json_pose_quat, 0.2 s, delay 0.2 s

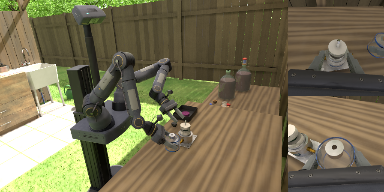R 542 -210 940, 78 24 -58, 29 -96 0, 75. L 531 -27 979, 74 -34 -58, -42 -91 0, 56. Base. Camera 753 -1051 1560, -36 85 -37, 93 36 -8
{"right": {"position": [0.542, -0.210, 0.940], "rotation": [0.067, -0.880, -0.131, -0.451], "gripper": 0.075}, "left": {"position": [0.531, -0.027, 0.979], "rotation": [0.098, 0.869, -0.190, 0.446], "gripper": 0.056}, "base": [0.000, 0.000, 0.000]}

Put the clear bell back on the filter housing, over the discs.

{"right": {"position": [0.563, -0.125, 1.004], "rotation": [0.116, -0.861, -0.229, -0.439], "gripper": 0.070}, "left": {"position": [0.509, 0.011, 0.971], "rotation": [0.070, 0.924, -0.202, 0.318]}}
